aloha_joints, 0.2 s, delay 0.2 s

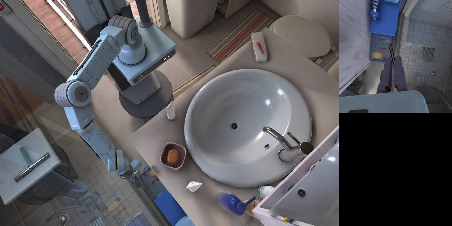R joints 61 71 31 85 -49 9 145, 588 -400 690, 52 -5 -85, 31 -92 25, 7. Torso joints 474. Camera 770 -231 1755, -31 16 -94, 64 77 -8
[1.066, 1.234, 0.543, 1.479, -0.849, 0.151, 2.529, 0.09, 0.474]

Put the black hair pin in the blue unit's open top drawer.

[1.068, 1.226, 0.547, 1.484, -0.849, 0.155, 2.530, 0.00, 0.428]
